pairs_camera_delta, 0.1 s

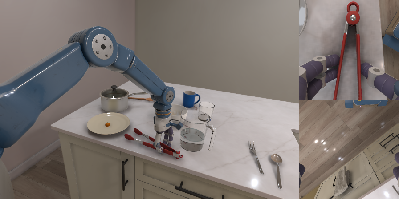R 299 148 154, -4 92 40, -50 -36 79, 126, tips 0 -75 146, 12 74 147, -12 74 147. L 59 200 784, 4 94 35, -57 31 -76, 29, tips 0 24 145, 12 -21 147, -12 -23 147. Camera 1429, 3 -92 -40

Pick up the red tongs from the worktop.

R: position x=+0 y=+0 z=+0 rotation rx=+0.0 ry=+0.0 rz=-0.1 | L: position x=+0 y=+0 z=+0 grip=-4 thumb thumb_x=+0 thumb_y=-4 thumb_z=-1 index index_x=+0 index_y=+2 index_z=+0 middle middle_x=+0 middle_y=+2 middle_z=-1
